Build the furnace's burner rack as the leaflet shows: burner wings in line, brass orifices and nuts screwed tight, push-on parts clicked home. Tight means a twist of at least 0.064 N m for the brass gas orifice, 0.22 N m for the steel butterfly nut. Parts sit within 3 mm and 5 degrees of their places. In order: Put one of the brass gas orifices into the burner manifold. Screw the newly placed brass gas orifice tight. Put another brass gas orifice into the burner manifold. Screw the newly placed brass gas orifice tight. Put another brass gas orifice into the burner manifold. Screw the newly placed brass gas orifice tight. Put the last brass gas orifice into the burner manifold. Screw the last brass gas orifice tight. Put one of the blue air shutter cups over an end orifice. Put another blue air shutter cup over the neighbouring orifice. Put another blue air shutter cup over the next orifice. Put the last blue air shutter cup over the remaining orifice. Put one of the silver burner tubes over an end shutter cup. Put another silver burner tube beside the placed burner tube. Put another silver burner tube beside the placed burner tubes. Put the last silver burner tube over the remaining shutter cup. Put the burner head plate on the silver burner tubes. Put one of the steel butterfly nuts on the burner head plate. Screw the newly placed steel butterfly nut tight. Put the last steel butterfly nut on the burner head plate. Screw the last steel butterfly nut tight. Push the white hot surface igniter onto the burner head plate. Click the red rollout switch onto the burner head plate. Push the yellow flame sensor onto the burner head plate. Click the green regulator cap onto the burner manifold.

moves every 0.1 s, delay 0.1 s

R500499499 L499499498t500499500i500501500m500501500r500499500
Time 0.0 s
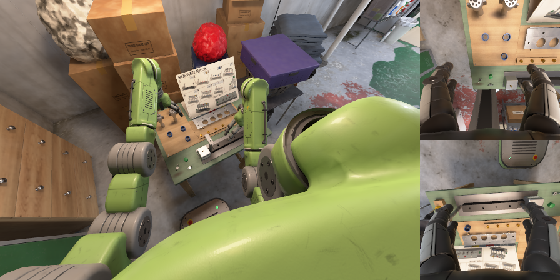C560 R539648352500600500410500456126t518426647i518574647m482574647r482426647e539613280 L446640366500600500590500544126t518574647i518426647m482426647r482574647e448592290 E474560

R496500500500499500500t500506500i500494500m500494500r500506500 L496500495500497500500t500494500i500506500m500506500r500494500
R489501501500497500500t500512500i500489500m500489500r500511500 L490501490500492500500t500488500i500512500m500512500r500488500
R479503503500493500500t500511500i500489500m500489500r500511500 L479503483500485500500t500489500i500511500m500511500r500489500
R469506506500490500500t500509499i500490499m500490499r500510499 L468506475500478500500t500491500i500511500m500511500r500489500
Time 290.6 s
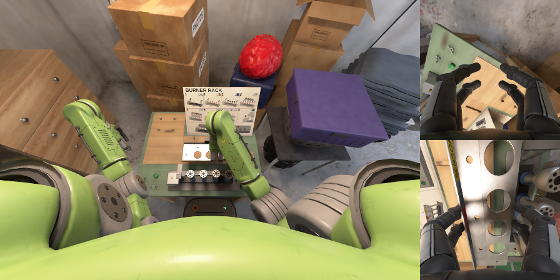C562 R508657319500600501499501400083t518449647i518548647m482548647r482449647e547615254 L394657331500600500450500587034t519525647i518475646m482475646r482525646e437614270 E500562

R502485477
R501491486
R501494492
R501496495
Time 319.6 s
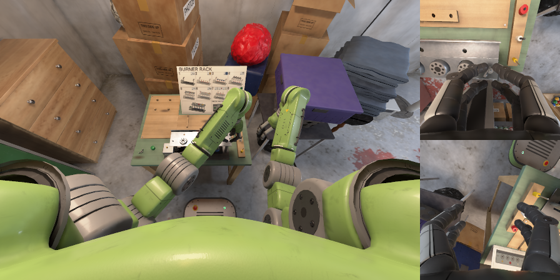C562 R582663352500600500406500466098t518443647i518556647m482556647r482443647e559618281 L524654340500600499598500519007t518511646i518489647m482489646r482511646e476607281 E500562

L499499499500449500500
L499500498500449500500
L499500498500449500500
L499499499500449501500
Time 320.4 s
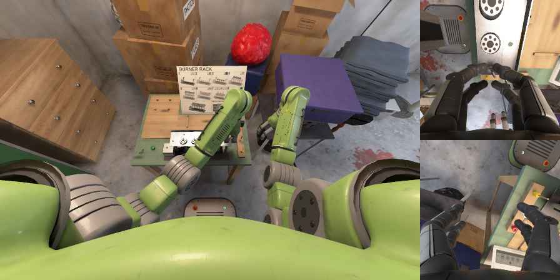C562 R581663352500600500406500466098t518443647i518556647m482556647r482443647e559618281 L524655340500600500482500598007t518511646i518489647m482489646r482511646e477614283 E500562

L499508499500463500500
L499515499500480500500
L499510499500511500500
L499503499500539500500
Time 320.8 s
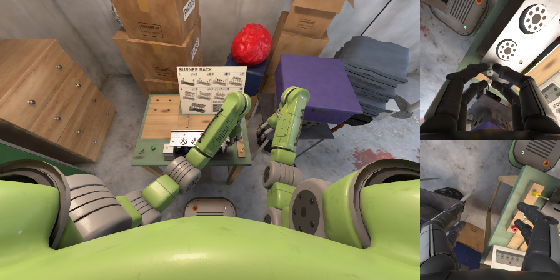C562 R582664352500600500406500466098t518443647i518556647m482556647r482443647e559619281 L524659340500600499443500582007t518511646i518489647m482489646r482511646e477618283 E500562

L499500499500552499500
L499500498500554499500
L499500499500553500500r500499500
L499500499500554500500i500502499
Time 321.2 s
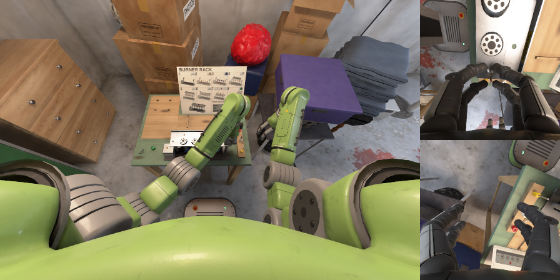C562 R582664352500600500406500466098t518443647i518556647m482556647r482443647e559619281 L524660340500600499516501599008t518511646i518487647m482489646r482513647e476615282 E500562

L499499499500554499500r500498500
Re500501501 L499499499500553499500i500503499e498489498
L499500499501554499500
L499500499501554499500i500504499r500497499
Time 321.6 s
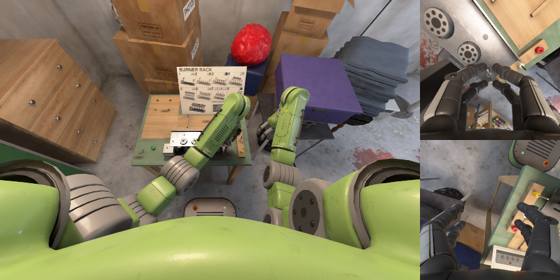C562 R582664352500600500406500465098t518443647i518556647m482556647r482443647e559620281 L524660340500600499583501556009t518511646i518487647m482489646r482513647e476611281 E500562

L499499499500553500500
L499499499500553500500r500497499
L499499499500553499500
L499499499500554499500i500504499
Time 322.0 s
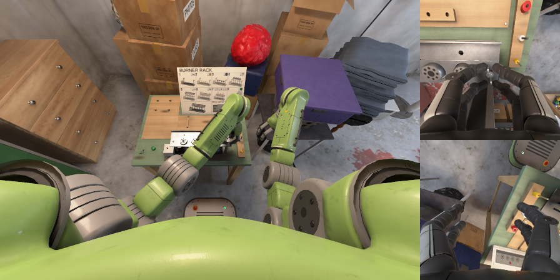C562 R582664352500600500406500465098t518443647i518556647m482556647r482443647e559620281 L524661340500600499598500478008t518511646i518488647m482489646r482512647e475607281 E500562

L499499499500554500500
L499499499500550500500
L499500499500531499500
L499500499r500497498
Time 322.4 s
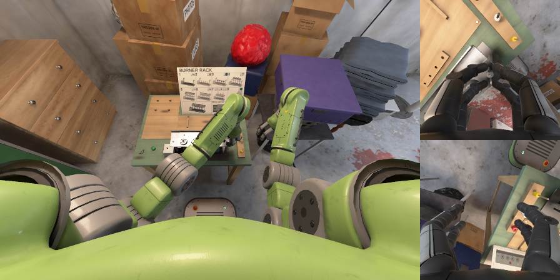C562 R582664352500600500406500466098t518443647i518556647m482556647r482443647e559620281 L524661340500600499557500418007t518511646i518489647m482489646r482512647e475604281 E500562

hold
L499499499500500500500r500498499
hold
hold
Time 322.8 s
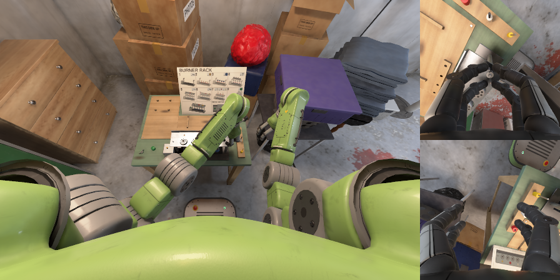C562 R582664352500600500406500466098t518443647i518556647m482556647r482443647e559620281 L524661340500600499553499415006t518511646i518489647m482489646r482511646e475604281 E500562

Li500502499
L499497499
L499490499i500501499
L499484499501497500500i500501500
L499488498500479500500r500499500
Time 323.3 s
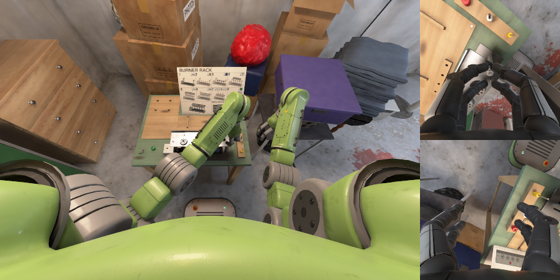C562 R582664352500600500406500466098t518443647i518556647m482556647r482443647e559620281 L524657340500600500555500416005t518511646i518490646m482489646r482510646e475603280 E500562

L499495498500459500500i500499500r500501500
L499499500500450501500i500498500
L499500499500449500500r500502500
L499500499500449500500
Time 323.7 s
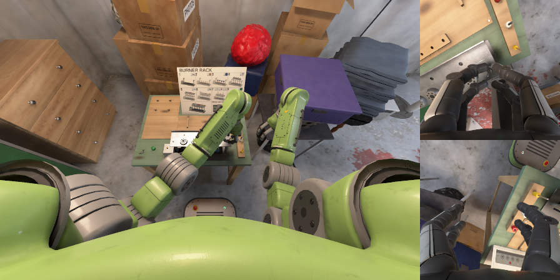C562 R582664352500600500406500466098t518443647i518556647m482556647r482443647e559620281 L524656340500600500596500471007t518511646i518489646m482489646r482511646e475606281 E500562

L499500499500448500500
L499499499500448500500
L499499499500449500500
L499500499500449501500
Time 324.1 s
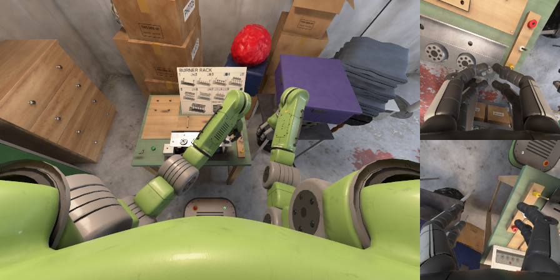C562 R582664352500600500406500466098t518443647i518556647m482556647r482443647e559620281 L524656340500600500588500547007t518511646i518488646m482489646r482512646e476610282 E500562

L499500499500449501500
L499499499500449500500
L499499499500449500500
L499499499500449500500
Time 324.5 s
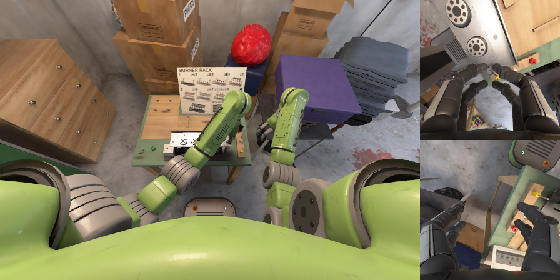C562 R582664352500600500406500466098t518443647i518556647m482556647r482443647e559620281 L524656340500600500529500596007t518511646i518488646m482489646r482512646e477614282 E500562

L499499499500449500500
L499500498500449500500
L499501499500451500500
L499508499500463500500
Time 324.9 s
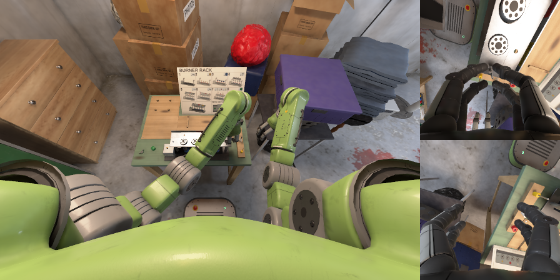C562 R582664352500600500406500466098t518443647i518556647m482556647r482443647e559620281 L524656340500600500455500589007t518511646i518488646m482489646r482512646e477618283 E500562

L499514499500481500500
L499511499500512500500
L499504499500539500500
L499500498500551500500
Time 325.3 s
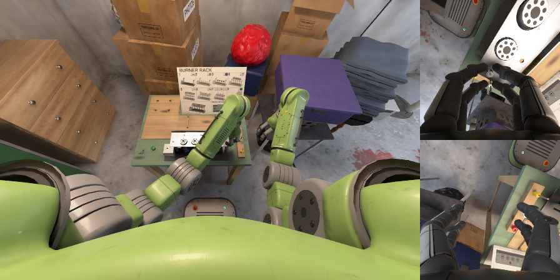C562 R581664352500600500406500466098t518443647i518556647m482556647r482443647e559620281 L524661340500600500465500594009t518511646i518487647m482489646r482512646e477620283 E500562

L499499498500554500500i500502500r500499500
L499499499500554499500
L499500499500553499500r500497500
L499500499500553500500i500503499
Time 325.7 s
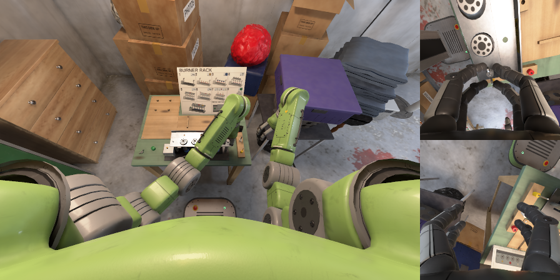C562 R582664352500600500406500466098t518443647i518556647m482556647r482443647e559620281 L524661340500600499544501590009t518511646i518487647m482489646r482513647e476617282 E500562

L499500499500554500500r500497500
L499500499500554499500i500504499
L499499499500554499500r500497500
L498499499501554500500i500504499
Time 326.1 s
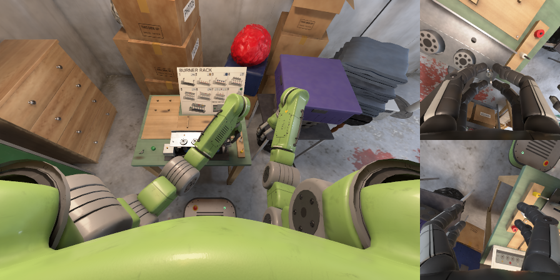C562 R582664352500600500406500466098t518443647i518556647m482556647r482443647e559620281 L524661340500600499596500528008t518511646i518487647m482489646r482512647e476613282 E500562

L499500499501553500500i500504499
L499500499500553499500r500497499
L499499499500554499500
L499499499500554500500
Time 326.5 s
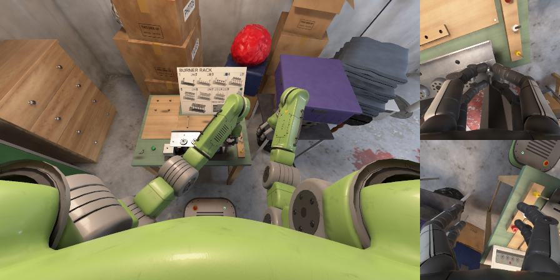C562 R582664352500600500406500466098t518443647i518556647m482556647r482443647e559620281 L524661340500600500586500450007t518511646i518489647m482489646r482511647e475609281 E500562

L499500499500550500500i500503499
L499500499500531499500r500498498
L499499499
L499499499500501500500
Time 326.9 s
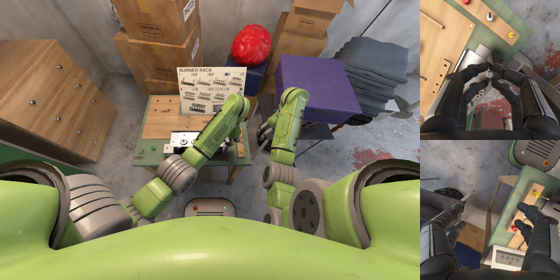C562 R582664352500600500406500466098t518443647i518556647m482556647r482443647e559620281 L524661340500600500553500415007t518511646i518489647m482489646r482511646e475607281 E500562

Lr500499499
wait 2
L499499499i500502499r500499500
L499497499
L499490499
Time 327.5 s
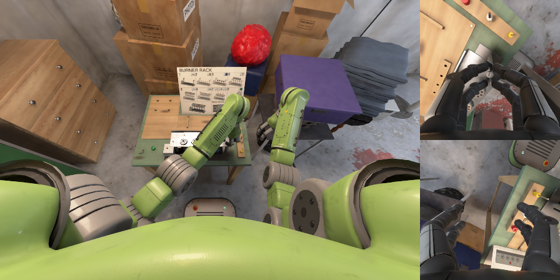C562 R582664352500600500406500466098t518443647i518556647m482556647r482443647e559620281 L524660340500600499554500416006t518511646i518489647m482489646r482511646e475607281 E500562

L499484499500497500500r500499500
L499488499500479500500i500501499
L499496499500459500500i500499500r500501500
L499499499500450500500i500498501
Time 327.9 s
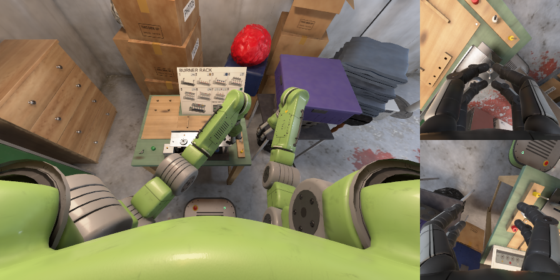C562 R582664352500600500406500466098t518443647i518556647m482556647r482443647e559620281 L524656340500600500577500437005t518511646i518491646m482489646r482510646e475606281 E500562

L499500499500449500500
L499500499500449501500
L499499499500449501500
L500499499500449500500
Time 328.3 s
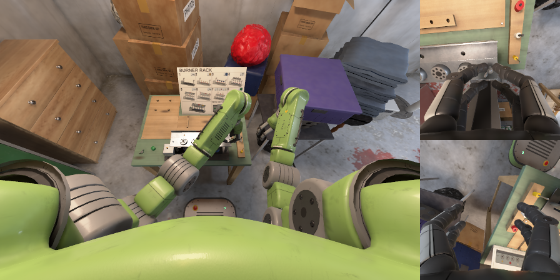C562 R582664352500600500406500466098t518443647i518556647m482556647r482443647e559620281 L524656340500600499600500509007t518511646i518489647m482489646r482511646e476610282 E500562

L499499499500448500500
L498500499500449500500
L499500499500449500500
L499499499500449500500
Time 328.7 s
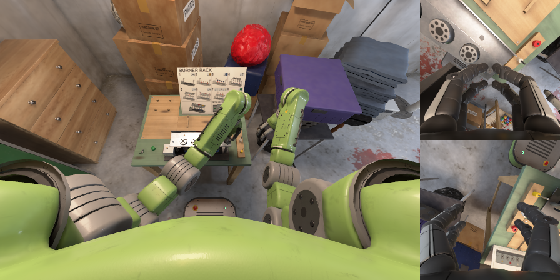C562 R582664352500600500406500466098t518443647i518556647m482556647r482443647e559620281 L524656340500600499564500577007t518511646i518489647m482489646r482511646e477614283 E500562

L499499499500449501500
L499500499500449501500e502503503
L500499499500449500500e500500502
L499499499500449500500e500499501
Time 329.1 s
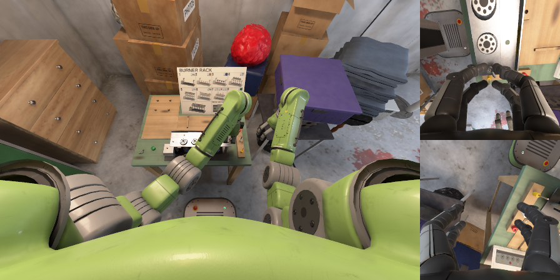C562 R581665352500600500406500466098t518443647i518556647m482556647r482443647e559620281 L524656340500600499491501600007t518511646i518489647m482489646r482511646e477616283 E500562

L499501499500451500500e500500500
L499508499500463500500
L499515498500480500500
L499511499500511500500
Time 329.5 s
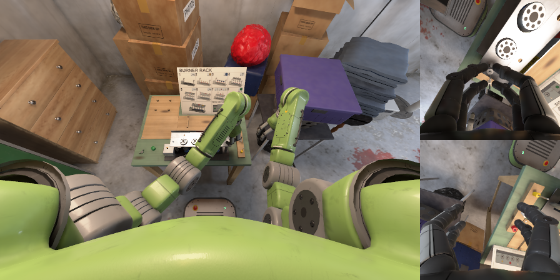C562 R582665352500600500406500466098t518443647i518556647m482556647r482443647e559620281 L524660340500600499441500581007t518511646i518489647m482489646r482511646e477619283 E500562

L499503499500539500500
L499499499500552499500
L499500499500554499500r500499500
L498500499501554500500
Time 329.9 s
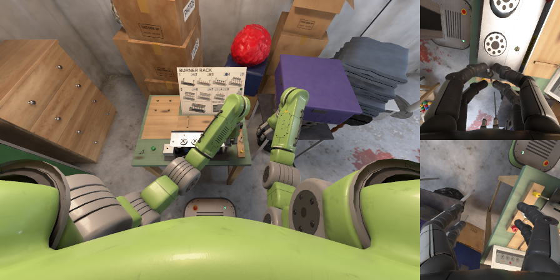C562 R581665352500600500406500466098t518443647i518556647m482556647r482443647e559620281 L524661340500600499505501600009t518511646i518487647m482489646r482513646e476616282 E500562

L498499499501554500500i500502499
L499499499500554499500r500498500
L499500499500553499500i500503499
L499500499500553500500
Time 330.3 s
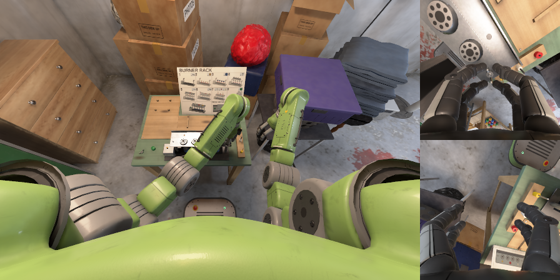C562 R582665352500600500406500466098t518443647i518556647m482556647r482443647e559620281 L524661340500600499577500564009t518511646i518487647m482489646r482513647e476613281 E500562

L499499499500553500500i500504499
L499499499500554499500r500497499
L499499499500554499500
L499500499500553500500i500504498
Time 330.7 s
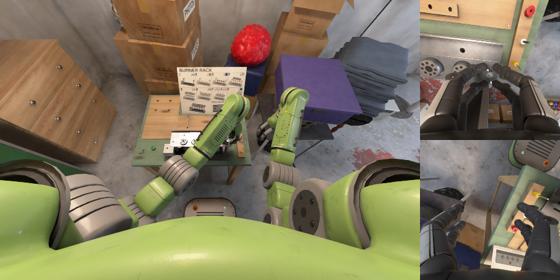C562 R582665352500600500406500466098t518443647i518556647m482556647r482443647e559620281 L524661340500600499599500488008t518511646i518487647m482489646r482512647e475609281 E500562

L499500499501553500500
L499499499500554499500r500497499
L499499499500551499500i500503499
L499499499500531499500
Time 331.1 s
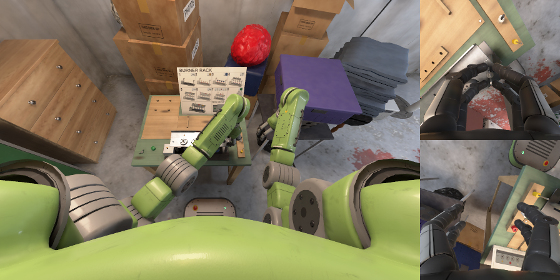C562 R582665352500600500406500466098t518443647i518556647m482556647r482443647e559620281 L524661340500600499561500421007t518511646i518489646m482489646r482512647e475605281 E500562

L499499499500510500500
hold
L499499499500500500500
hold
Li500503500
hold
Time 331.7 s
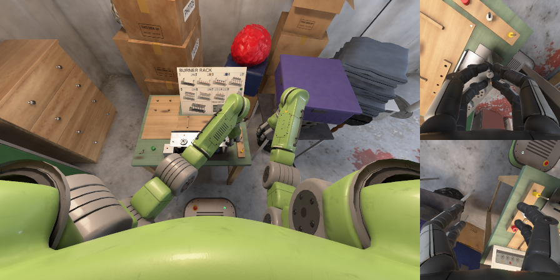C562 R582665352500600500406500466098t518443647i518556647m482556647r482443647e559620281 L524661340500600499553499415007t518511646i518489646m482489646r482511647e475605281 E500562

hold
L499498499i500502499
L499491499
L499484499500497500500
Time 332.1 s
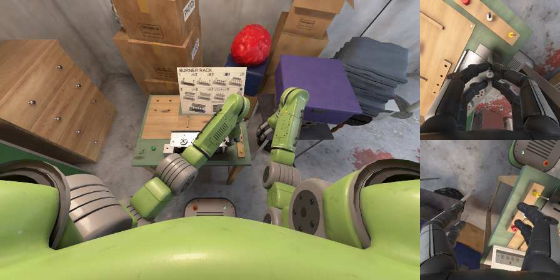C562 R582665352500600500406500466098t518443647i518556647m482556647r482443647e559620281 L524660340500600499553499416006t518511646i518489647m482489646r482511647e475604281 E500562

L499488498500478500500
L499496498500459500500i500499500r500501500
L499500499500450500500i500498500
L499499500500449500500
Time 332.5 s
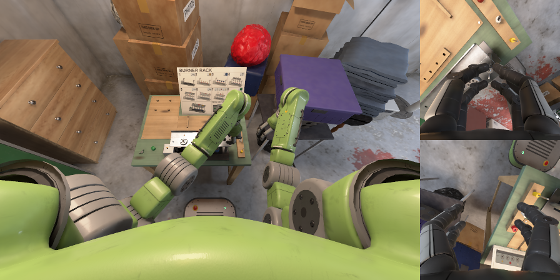C562 R582665352500600500406500466098t518443647i518556647m482556647r482443647e559620281 L524657340500600499583499445005t518511646i518490646m482489646r482510646e475606281 E500562

L499499499500449501500
L499499499500449501500
L499499499500448500500
L499499499500448500500e501506501
